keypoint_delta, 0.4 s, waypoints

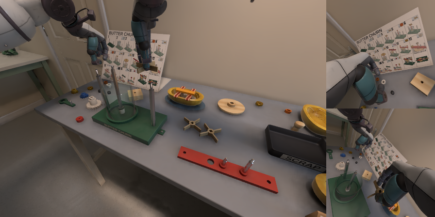R -56 136 427, 1 100 0, -17 0 99, 25, tips 22 34 153, 33 79 155, 10 80 154. L -282 200 616, 3 100 2, -6 3 -100, 19, tips 24 -30 134, 26 -83 135, 9 -54 93. Base. Camera 373, 0 61 79, 100 0 0

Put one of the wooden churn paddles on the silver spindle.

R400464494501500517496499486t501513497i500494498m499494498 L473529539518499517484499502t500497499i500501500m500499500 B500500500
